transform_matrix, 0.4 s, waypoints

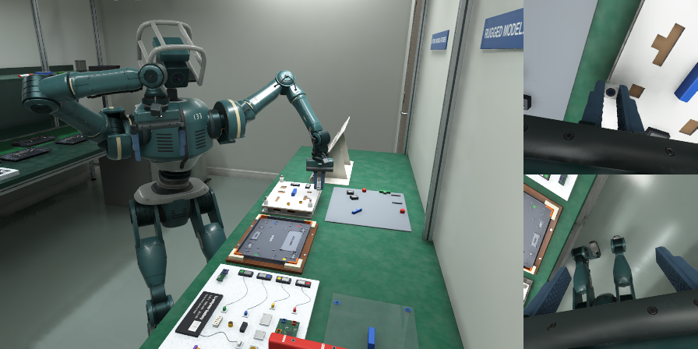R 392 -141 344, 0 0 -100, 0 -100 0, 110. L 207 554 66, 0 1 -100, -58 -82 -1, 17. Base. Camera 1384 -361 616, -83 45 -32, 47 88 0
right matrix: 1.000 0.000 -0.001 0.392 0.000 -1.000 0.000 -0.141 -0.001 0.000 -1.000 0.344; gripper: 0.110
left matrix: 0.816 -0.578 0.003 0.207 -0.578 -0.816 0.013 0.554 -0.005 -0.012 -1.000 0.066; gripper: 0.017
base: 0.000 0.000 0.000

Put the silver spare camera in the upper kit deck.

right matrix: 1.000 0.000 0.000 0.392 0.000 -1.000 0.000 -0.141 0.000 0.000 -1.000 0.344
left matrix: 0.711 -0.703 0.005 0.180 -0.703 -0.711 0.003 0.525 0.001 -0.005 -1.000 0.060; gripper: 0.000
